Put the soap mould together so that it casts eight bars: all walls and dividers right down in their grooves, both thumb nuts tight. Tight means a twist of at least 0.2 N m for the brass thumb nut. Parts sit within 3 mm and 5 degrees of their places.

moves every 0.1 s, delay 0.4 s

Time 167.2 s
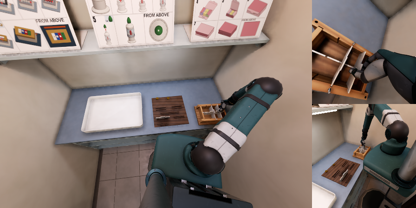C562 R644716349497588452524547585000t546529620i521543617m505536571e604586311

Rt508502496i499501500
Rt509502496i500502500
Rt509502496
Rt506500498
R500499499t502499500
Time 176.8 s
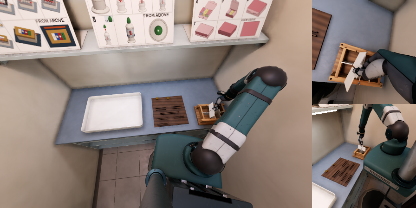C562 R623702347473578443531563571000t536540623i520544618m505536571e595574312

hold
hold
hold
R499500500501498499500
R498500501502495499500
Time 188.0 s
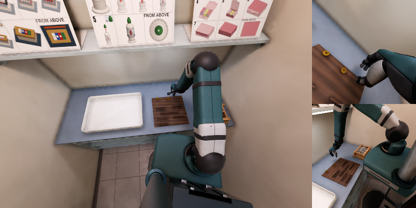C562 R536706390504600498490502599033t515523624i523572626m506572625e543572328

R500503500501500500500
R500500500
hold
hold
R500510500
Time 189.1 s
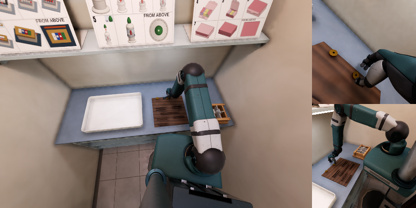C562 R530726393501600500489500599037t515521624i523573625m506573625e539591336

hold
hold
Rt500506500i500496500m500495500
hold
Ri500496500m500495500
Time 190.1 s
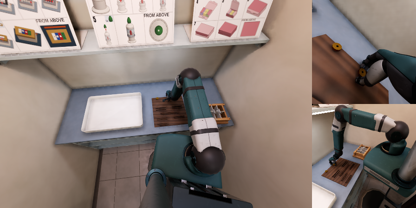C562 R530735393501600500489500599030t515523625i523569625m506568625e539599337

Rt500502499i500495500m500499499
Ri500495500m500500499
Rt500504499i501500500m500497499
Rt501511498i500499499m500494498
Rt501517496i499496498m500492497
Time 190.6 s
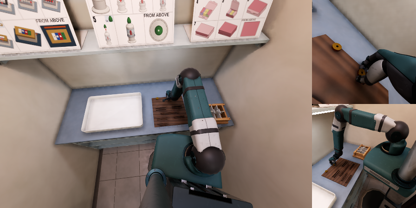C562 R530735393501600500489500599020t515527625i524562625m506562626e539599337

Rt502520495i498493498m499491497
Rm499490496
Ri499494498
hold
hold
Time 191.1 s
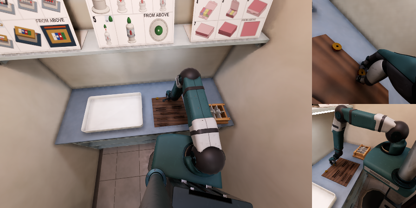C562 R530735393501600500489500599018t515528625i524561625m507561626e539599337

hold
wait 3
R500495500
R500488500
R500478500t500513497i499496499m500493497
R500471500
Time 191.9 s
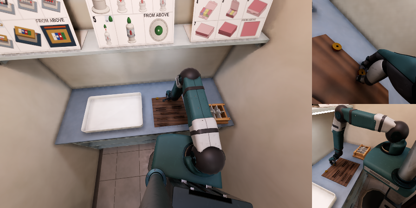C562 R530735393501600500489500599017t515528625i524560625m506561626e539599337

R500471500
R500476500
R500486500
hold
hold
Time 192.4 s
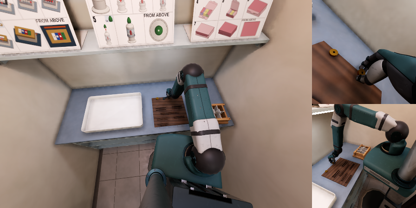C562 R530725393501600501489499599018t515529625i523561625m506562626e539591335

hold
R508491498500500499500
R518481495500501498500
R528470492500501497500
R537465490500503496500
R547473488500506497500t500514496i499495498m500492497
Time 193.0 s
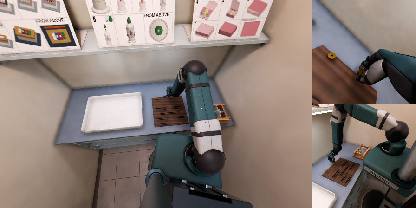C562 R530720393501600500489500599018t515529625i523561625m506562626e539585334

R555484486500510499500t500515495i499494498m500491496
R560493485500513500500t500517495i499493498m500490496
R561497485500514501500
R562500484500515501500
R562500483500515501500
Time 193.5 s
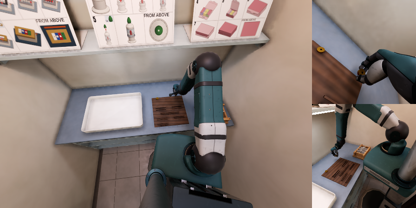C562 R546706389506600501494500600018t515529625i523561625m506562626e548572328

R562500483500515501500
R563500484500515500500
R563500483500515500500
R562500483500515500500
R562500483501515501500
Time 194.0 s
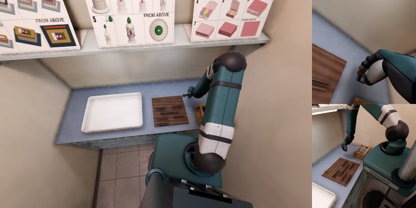C562 R577704380505600500520499598017t515529625i524561625m507562626e566569324

R561501483501514500500
R553506484501512500500
R543511487501510500500t502517495
R525516492500506500500
R510518497
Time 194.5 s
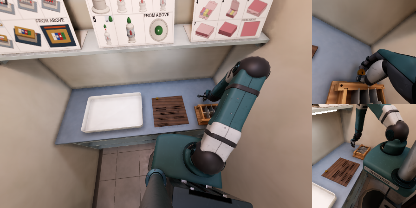C562 R606704373503600499544500590017t515529625i524560625m507562626e583570317

R502512499t501515496i499495498m499491496
Rt501513497i499496499m499492497
hold
hold
R500500500
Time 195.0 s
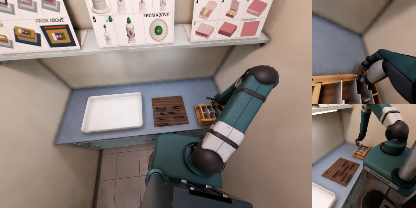C562 R627710367501600500559499581017t515529625i524561625m507562626e593577315

hold
hold
R500500500
hold
R500502500502502500500
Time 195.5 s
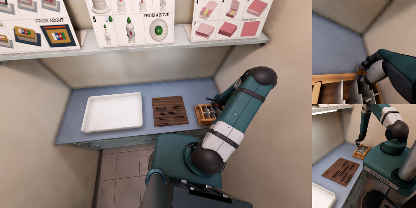C562 R627712367502600500559499581018t515529625i523561625m506562626e593578315

R500503500504503500500
R500503500
R500503500
R501502500
R501502500
hold
R499501500i500495498
hold
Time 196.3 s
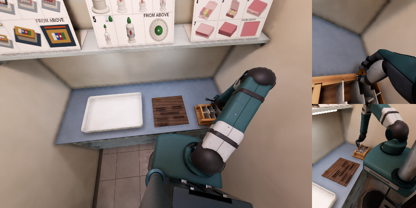C562 R627713367502600503561496579018t515529625i523561625m506562626e594579316

R499501500
Ri499496499
R500501500
R500501500
R500502500
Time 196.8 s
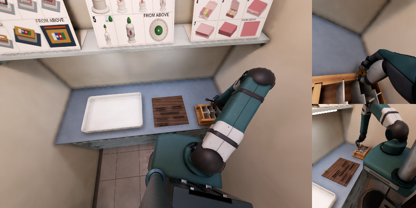C562 R627714367502600503561496579018t515529625i524561625m506562626e594580316

hold
hold
R500500500
hold
hold
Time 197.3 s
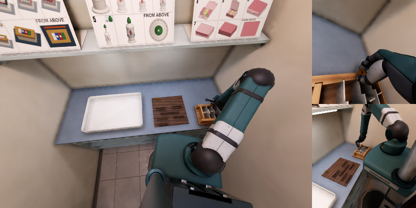C562 R627715367502600503561496579018t515529625i524561625m506562626e594580316

R500503500
R500506500
R500505500
hold
Rt502514496i499495498
Rt502513497
Rt501510498i499497499m500494498
Rt500503499i500499500m500498499
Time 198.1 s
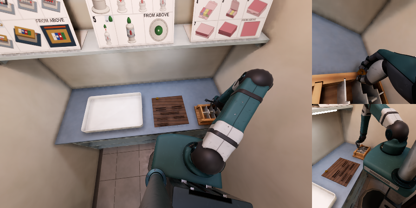C562 R627716367502600503561496579018t515529625i524561625m506562626e594582317

Rt500499500i500501500m500501500
Rt500497500i500503500m500503500
Rt500495500i500505500m500505500
Rt500484499i500517500m500518499
Rt500476499i500526500m500524499
R500500500t500473500i500530501m500530500
Ri500520500m500522499
Rt500489499i500511499
Ri500505499
hold
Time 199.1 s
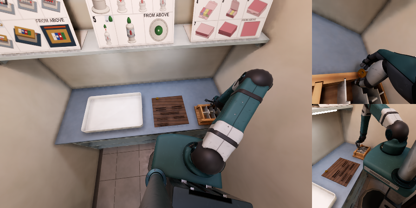C562 R627717367502600503561496579041t515517625i524573626m507574626e594582317

hold
hold
hold
hold
R500489499499499500500
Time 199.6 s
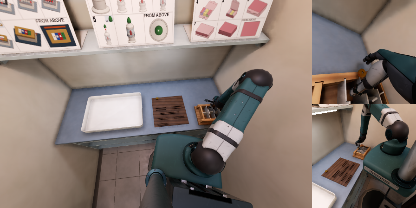C562 R627717367502600503561496579093t515493624i524601625m507601625e594582317

R499479496495495498500
R498478489487484495500
R497483483479474493500
R497485481475467493500
R499485482474463494500
R501488486476461494500
R504491492479459494500
R508495499483458493500
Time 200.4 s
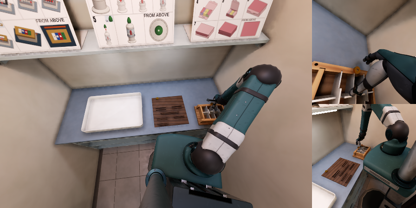C562 R627708362510599487542508590094t515493624i524601625m507601625e592573314

R511499504486457492500
R511501507488456492500
R509501509489456492500
R508501511489456493500
R506502512490457494500
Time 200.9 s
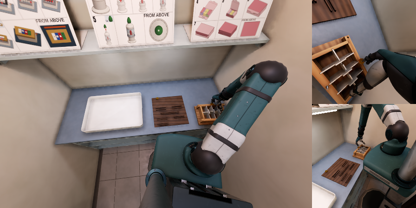C562 R629702356541585467477544587094t515493624i524601625m507601625e590569312

R504502511492461495500
R503503509494468496500
R502507505496480497500
R501511502498492499500
R501509501500498500500
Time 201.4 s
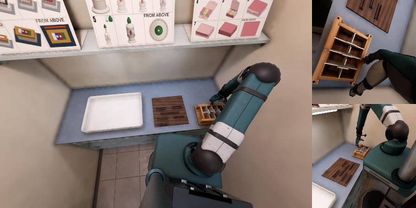C562 R635703362568573498432565535094t515493624i524601625m507601625e590573315

R503508500i500504499
Ri500507498
Ri500509498
R506506498502504500500i500511497
R505507493504524503500i500512497
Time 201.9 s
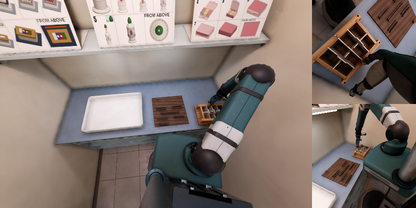C562 R635705366569571515428569507091t515493624i524596627m507601625e591576317

R503509488506546506500i500513496
R500509486508556508500i500515496
R496509486508559509500i501518495
R493509487508559509500i501520495
R491510489507559509500i502521494
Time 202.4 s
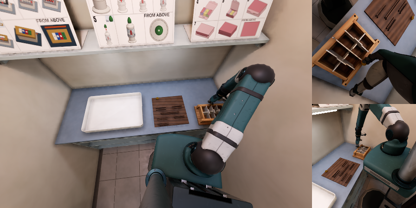C562 R635705365568573507428567518090t515493624i524594627m507601625e591576317

R490510492507558510500i503521493
R489510495507558510500i504520493
R488510498506558511500i504516493
R489508501506558511500i505514494
R490505503506558511500i502500500
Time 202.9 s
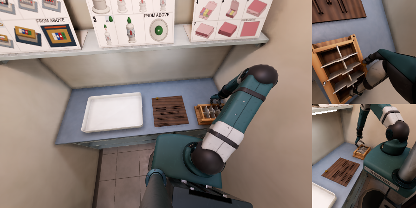C562 R629707358534585459476550583091t515493624i521596627m507601625e592575316

R490505504506559512500i500491503m500502502
R491504507506559512500i499489504
R492504509506559513500
R495505512506559513500m498502502
R496504513505559513500m497503502
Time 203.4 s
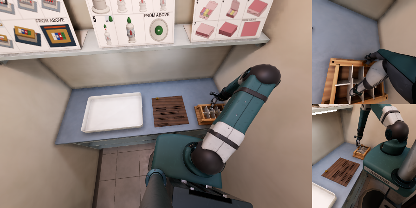C562 R621708358479592466551540576096t515493624i525613621m507600624e592574314

R498504513505559513500m496504502
R499503513505555512500m496506502
R496498509503535508500m495507501
R493494505500510503500m496508501
R490497498497480497500m496506500
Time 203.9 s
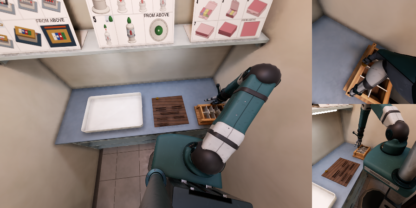C562 R618707367452583528586551493090t515493624i524598627m509598625e591573315

R489501492494457493500
R493503488493446491500m499501499
R498503487493443490500m502498499
R501502486493443490500m502496499
R503502486493443490500m502497499
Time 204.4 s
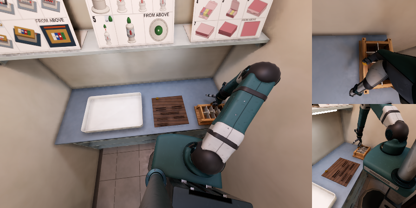C562 R619704371463577552570560460093t515492624i524598627m505604627e590572314

R506501488492442490500
R509501489492442490500
R512500492492443490500
R514499494493443490500
R514499497493442490500
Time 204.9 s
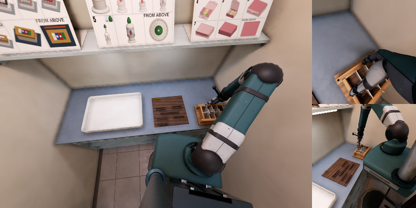C562 R617706361457589488578544545092t515493624i524598627m506602625e591572313

R515498500492442490500
R514498503492443491500
R513498506493443490500
R511497509493443490500
R509497511493442490500
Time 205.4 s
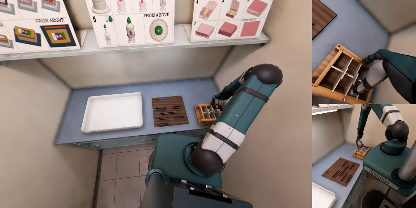C562 R626706356511588454507545589092t515493624i524598627m506601625e592573314

R507497512493442490500
R505498513493447491500
R502505508496467495500
R501511502499492499500
R500510494503522504500
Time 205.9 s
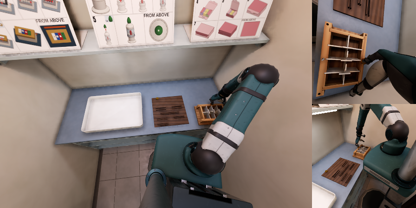C562 R634704360560578480441559555092t515493624i524598627m506601625e591574315

R500509488506545507500i500508497
R498509486507556509500i500511496
R495509486507559510500i501513496
R492509487507559510500i501515495m501501501
R490509489507558510500i502517494
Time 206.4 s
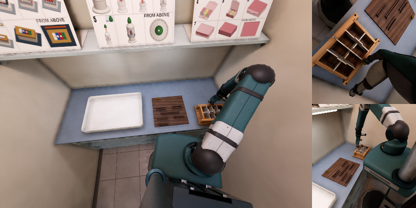C562 R635705365569571512428568513090t515493624i524593628m506601625e591576317

R488509493507558510500i502519493
R487509495507558510500i503521491
R487509498506558511500i504523490
R488508501506558511500m501502500
R489506503506558512500i502508498
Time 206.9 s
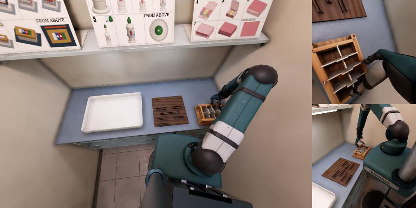C562 R629707357534585459476550583088t515492624i522591628m506600625e592576316

R489505505506559512500i499493505
R490505508506559513500i499490506m501504501
R491505510505558513500i499489505
R494505513505559513500m499504501
R495505514506559513500
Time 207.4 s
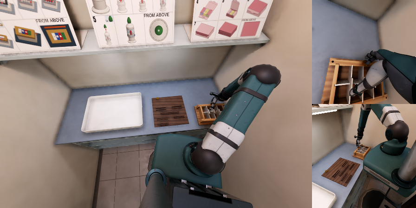C562 R620708359474592470558540571096t515493624i525614619m507600625e592574314

R497504515506559513500m497506501
R499503514505555512500
R497498511503535508500m497508501
R494494507m497509501
R493495504m497508500
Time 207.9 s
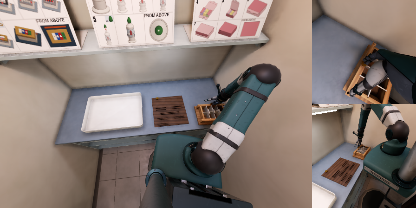C562 R618707366452585522587549502092t515493624i524602625m508598625e592573315

Rm498504500
R498499501500501501500m499501500
Rm500499500
Rm501496500
Rm501495499
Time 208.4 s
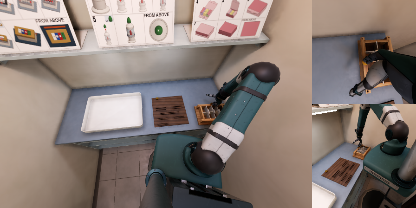C562 R619704371465576555566561456096t515492624i524601625m506604626e589572315

hold
R499502497499487498500m501498500
R496503492496465494500
R494503488494449491500
R496503486493443490500
